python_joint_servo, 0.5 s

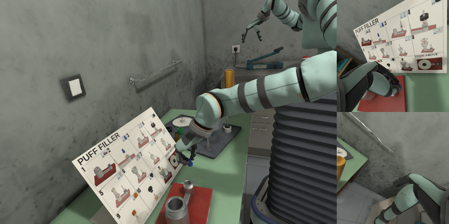R joints 41 63 -20 143 102 -129 112, 377 -222 398, 0 0 -100, 100 0 0, 81, tips 13 -10 103, 18 89 104, 3 90 105. L joints -32 60 12 98 60 -53 75, 258 589 123, 8 -27 -96, -57 -80 18, 4, tips 13 -30 104, 18 -46 105, 3 -47 105. Torso joints 317. Base. Camera -60 957 489, 66 -65 -38, -73 -67 -13
right.servo_j([0.717, 1.108, -0.356, 2.492, 1.780, -2.252, 1.954])
right.gripper.move(0.081)
right.move_thumb(0.013, -0.010, 0.103)
right.move_index(0.018, 0.089, 0.104)
right.move_middle(0.003, 0.090, 0.105)
left.servo_j([-0.553, 1.047, 0.204, 1.709, 1.050, -0.916, 1.301])
left.gripper.move(0.004)
left.move_thumb(0.013, -0.030, 0.104)
left.move_index(0.018, -0.046, 0.105)
left.move_middle(0.003, -0.047, 0.105)
torso.move(0.317)
base.move(0.000, 0.000, 0.000)

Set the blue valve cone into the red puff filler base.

left.servo_j([-0.532, 1.026, 0.199, 1.563, 1.054, -0.850, 1.245])
left.gripper.move(0.000)
left.move_thumb(0.013, -0.035, 0.103)
left.move_index(0.018, -0.044, 0.104)
left.move_middle(0.003, -0.046, 0.104)
